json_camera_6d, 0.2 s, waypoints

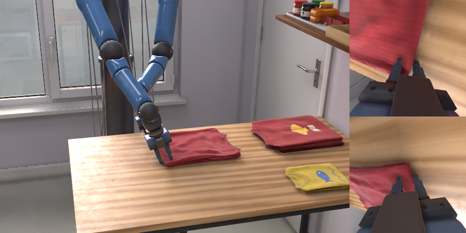R -39 171 1963, 28 85 45, -92 37 -13, 33. L -90 101 2125, 30 88 37, -92 37 -14, 33. Base. Camera 944, 1 -92 -39
{"right": {"position": [-0.039, 0.171, 1.963], "rotation": [0.280, 0.381, -0.881, -0.919, 0.371, -0.132], "gripper": 0.033}, "left": {"position": [-0.090, 0.101, 2.125], "rotation": [0.256, 0.298, -0.920, -0.920, 0.368, -0.136], "gripper": 0.033}, "base": [0.000, 0.000, 0.000]}

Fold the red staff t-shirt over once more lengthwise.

{"right": {"position": [-0.037, 0.170, 1.964], "rotation": [0.280, 0.381, -0.881, -0.919, 0.371, -0.131], "gripper": 0.033}, "left": {"position": [-0.088, 0.101, 2.127], "rotation": [0.256, 0.299, -0.919, -0.919, 0.369, -0.136], "gripper": 0.033}, "base": [0.000, 0.000, 0.000]}
